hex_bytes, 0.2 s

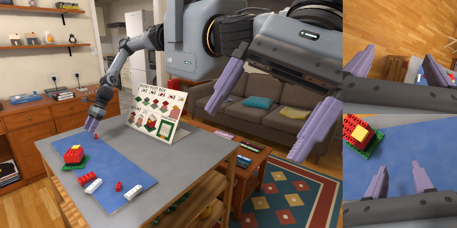R -448 446 911, -40 80 -45, -75 0 67, 47. L 94 100 202, -53 80 -27, -77 -32 55, 94. Base. Camera 551, -1 38 93, 100 2 0

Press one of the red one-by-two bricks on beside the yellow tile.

6FE8BC7B96DC7FD982809800800800800800800000800800800
